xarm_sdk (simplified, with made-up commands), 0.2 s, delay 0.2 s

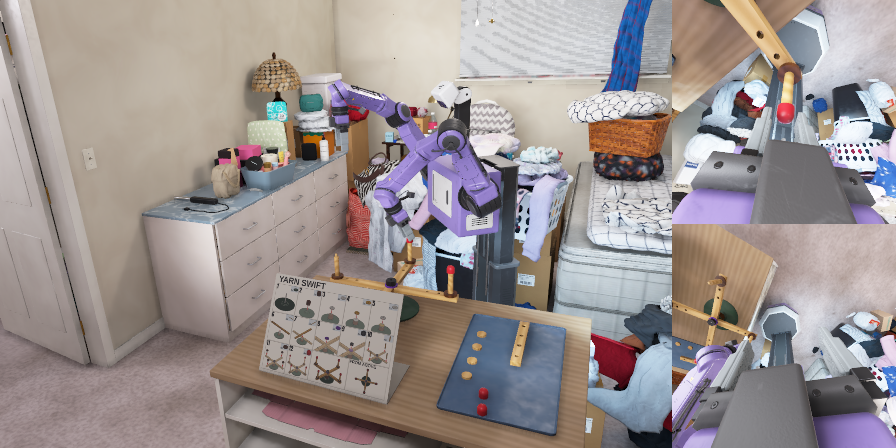R 498 -133 1338, 0 0 -100, 0 -100 0, 94. L 302 93 1011, -43 -5 -90, 13 -99 0, 35. Base. Camera 904 1907 1770, -16 -92 -34, -98 20 -6
right.set_servo_cartesian([497.6, -133.1, 1337.7, -180.0, 0.0, -0.1])
right.set_gripper_position(850)
left.set_servo_cartesian([302.4, 92.7, 1011.4, -179.8, 25.7, 7.7])
left.set_gripper_position(313)
base.move(0.0, 0.0, 0.0)

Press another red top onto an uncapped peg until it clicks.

right.set_servo_cartesian([497.3, -132.7, 1337.7, -180.0, 0.0, -0.1])
left.set_servo_cartesian([326.8, 163.7, 1040.8, -179.9, 25.6, 0.1])
